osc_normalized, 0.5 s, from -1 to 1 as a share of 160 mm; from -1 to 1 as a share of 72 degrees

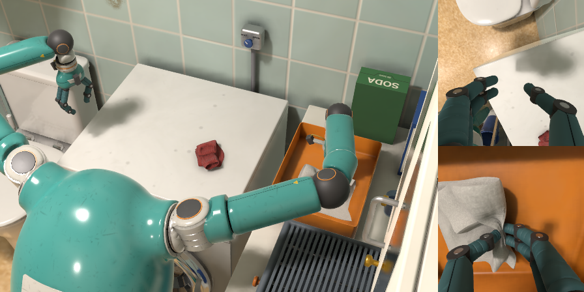R 535 -466 879, -1 -1 -100, 100 0 -1, 1, tips 0 -24 143, 12 -6 143, -12 -5 144. L 426 319 1005, 1 0 -100, 93 -38 1, 43, tips 0 30 146, 12 -30 146, -12 -29 147. Base. Camera -610 -613 2181, 63 28 -72, 38 -93 -3

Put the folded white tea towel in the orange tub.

[-0.041, -0.013, 0.010, 0.000, 0.000, 0.000, -0.04, 0.000, -0.207, 0.045, 0.000, 0.320, 0.048, 0.000, 0.323, 0.051, 0.000, 0.000, 0.000, 0.000, 0.000, 0.000, 0.32, 0.000, 0.000, 0.000, 0.000, 0.000, 0.000, 0.000, 0.000, 0.000, 0.000, 0.000, 0.000]
